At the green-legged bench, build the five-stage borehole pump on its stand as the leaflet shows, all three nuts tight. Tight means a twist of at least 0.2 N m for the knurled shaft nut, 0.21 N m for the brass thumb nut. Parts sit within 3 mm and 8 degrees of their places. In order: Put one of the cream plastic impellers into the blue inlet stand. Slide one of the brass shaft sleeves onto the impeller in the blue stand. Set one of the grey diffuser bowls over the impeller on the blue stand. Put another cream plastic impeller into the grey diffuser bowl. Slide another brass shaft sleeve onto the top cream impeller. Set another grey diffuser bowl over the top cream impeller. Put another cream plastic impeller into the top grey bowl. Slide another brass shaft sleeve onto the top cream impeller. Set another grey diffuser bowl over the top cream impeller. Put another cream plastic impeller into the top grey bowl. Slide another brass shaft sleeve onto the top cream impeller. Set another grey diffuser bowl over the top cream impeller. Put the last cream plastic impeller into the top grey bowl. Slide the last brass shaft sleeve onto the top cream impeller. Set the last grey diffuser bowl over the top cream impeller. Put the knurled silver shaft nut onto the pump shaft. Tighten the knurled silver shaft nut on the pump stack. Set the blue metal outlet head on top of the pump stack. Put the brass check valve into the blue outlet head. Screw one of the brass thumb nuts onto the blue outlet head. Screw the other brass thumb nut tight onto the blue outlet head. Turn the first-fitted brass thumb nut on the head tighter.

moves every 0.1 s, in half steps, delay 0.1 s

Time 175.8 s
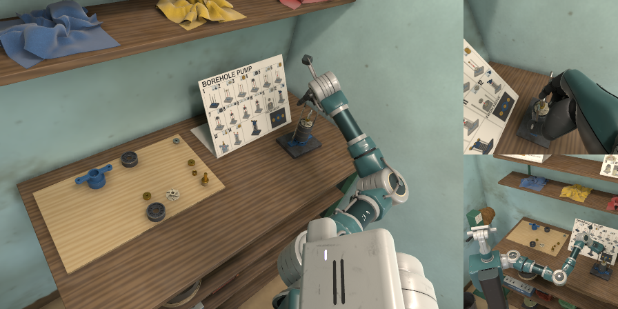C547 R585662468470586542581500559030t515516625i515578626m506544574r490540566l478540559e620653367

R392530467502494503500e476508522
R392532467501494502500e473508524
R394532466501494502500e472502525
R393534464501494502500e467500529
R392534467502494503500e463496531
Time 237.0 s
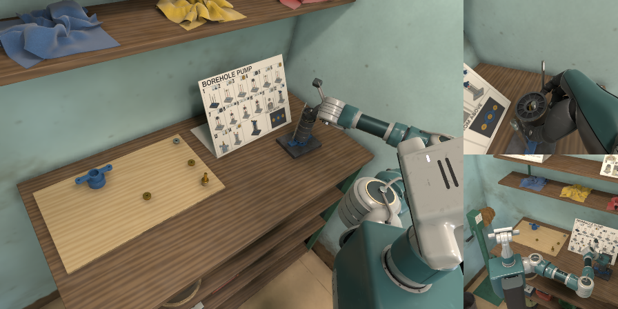C547 R601682476466581547582500558040t515509624i515584625m506543573r490540562l479539558e661636386

Rr500500502
R496500498r500500502
R494500499r500500502
hold
hold
hold
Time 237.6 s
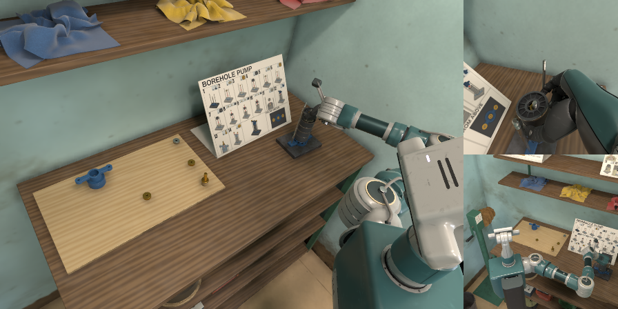C547 R601683476466581547582500558040t515509624i515584625m506544574r490540566l478539560e661636386

R498496497496500498500
R496494498492500496500
R496492498491502494500
R496492498494502495500
R496494498494502495500
R497492500493502493500
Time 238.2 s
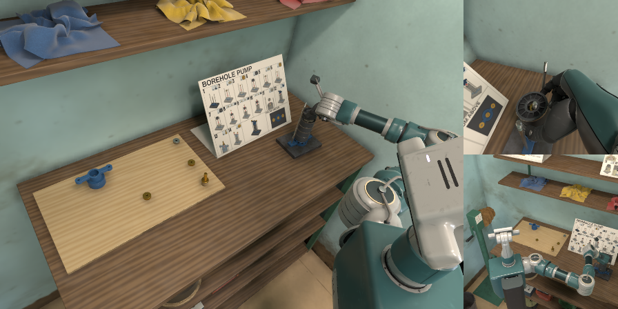C547 R601682476469585543582500557040t515509624i515584625m506544574r490540566l478539560e659634388

R497492500491502494500
R496494498492502496500
R498494497494502495500
R498492497494502495500
hold
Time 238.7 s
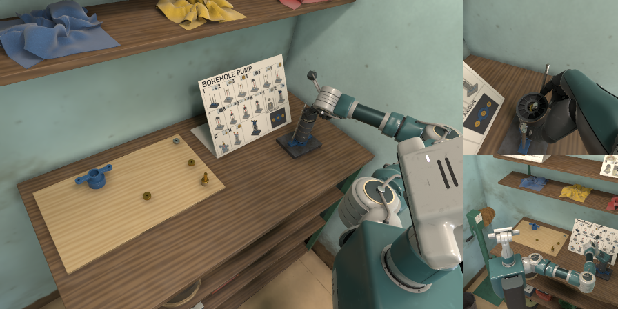C547 R601680476474589538583500556040t515509624i515584625m506544574r490540566l478539560e657632391

hold
R499500498499500498500
Rt500504500i500495500
hold
Rt500504500i500495500
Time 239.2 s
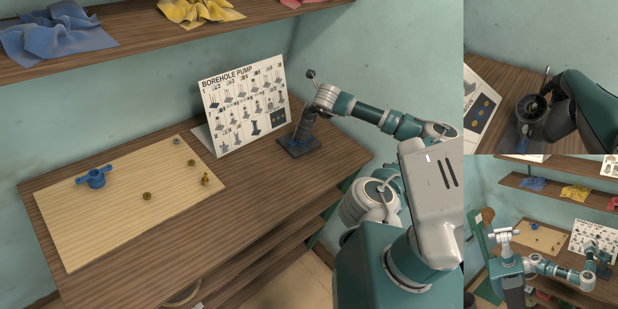C547 R601680476476590536583500555039t515510624i515583625m506544574r490540566l478539560e656631392

Rt500504500i500495500
Ri501500500
Ri501497500
Rt501507499i501492499m500500498r500501498l500500498
Rt501510499i501487499m500500497r500500497l501500497
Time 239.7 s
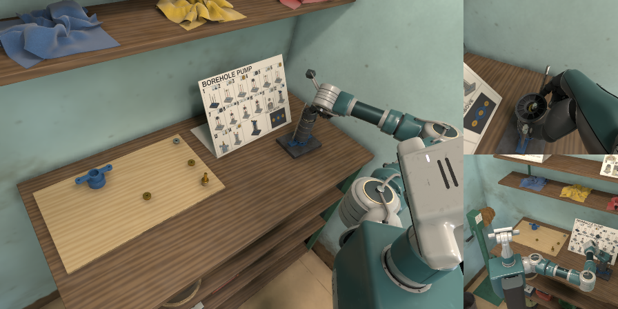C547 R601680476476590536583500555033t515513625i515580625m506544574r490540566l478539560e656631392

Rm500500497
Rt501512499i501487499m500500497r500500497l501501497
Rm500500497r500500497
Ri501488498m500500497l500500498
Rm500500497r500500497l500500498
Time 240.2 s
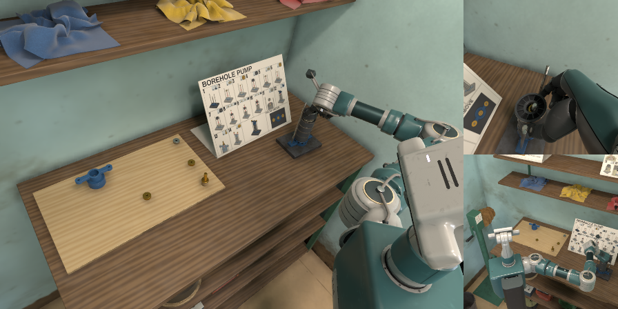C547 R601680476476590536583500555032t515514624i515577626m506544570r490540562l479540556e656631392

hold
R498498497504500502500m500500497r500501497l500501498
R498498497508500504500
R499498496512500506500m500500497r500501498l500501498
R501496494513500508500
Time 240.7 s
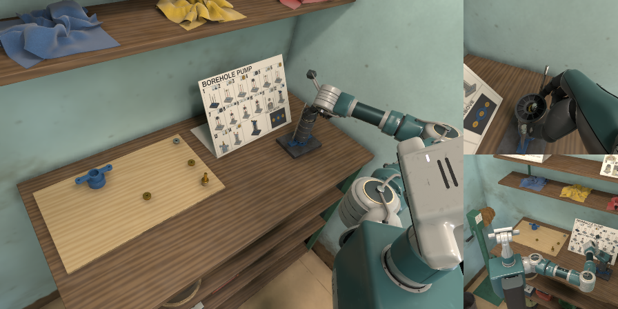C547 R601680476475589538583500555032t515513624i515577625m506544565r490541558l478541553e657631391

R503496493513500508500
R501496494513500508500m500501499r499501499l500501499e513520483
R501498494513500508500
R501500494513500508500
R503500493513500508500
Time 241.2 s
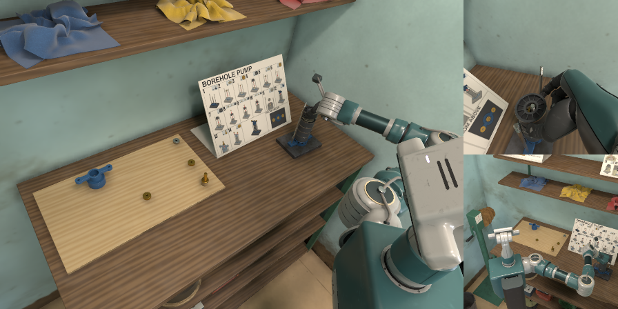C547 R602679475469582548583500555032t515513624i515577625m506545563r490542556l478542551e660635386

R503500493513500508500
R501500494513500508500
R499500496512500506500e506502491
R499500496508500504500
hold
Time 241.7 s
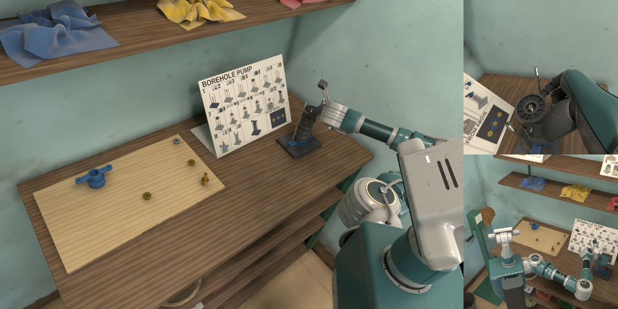C547 R602679475464574556584499555032t515513624i515577625m506545563r490542556l478542551e663637382

R498498497
hold
hold
R497502500e498494504
R497508500e496484508
R497512500e496482508
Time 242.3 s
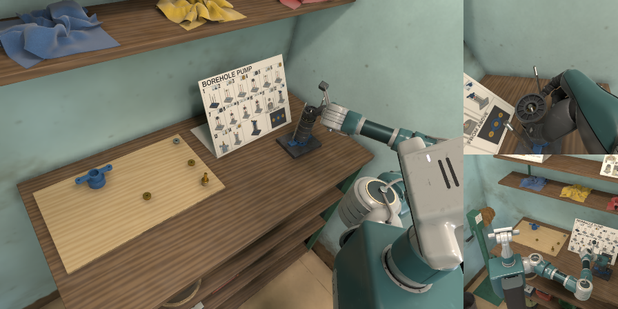C547 R602679475463573558584499555032t515513624i515577625m506545563r490542556l478542551e663636382

R496514498e495480511
R496510498e495480511
R496512498e496486508
R496504498e496490508
R498504497e495492506
